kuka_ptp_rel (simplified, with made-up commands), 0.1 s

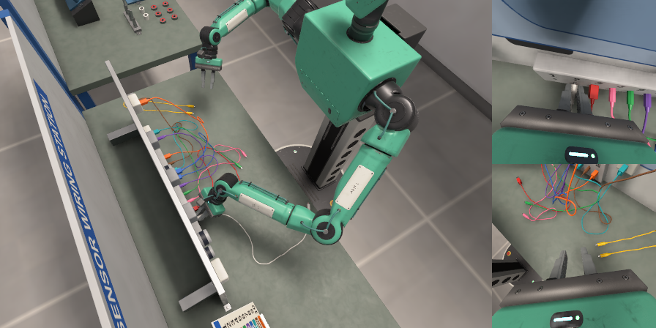R joints -43 64 28 125 85 -58 -38, 398 -414 178, 36 45 -82, 78 -62 0, 28. L joints 47 23 -72 86 20 -68 65, 683 83 56, 58 0 -81, 0 -100 1, 12. Torso joints 715. Base. Camera 754 497 1216, -26 -40 -88, -87 49 3

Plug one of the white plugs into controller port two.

L: GRIP(0.4)
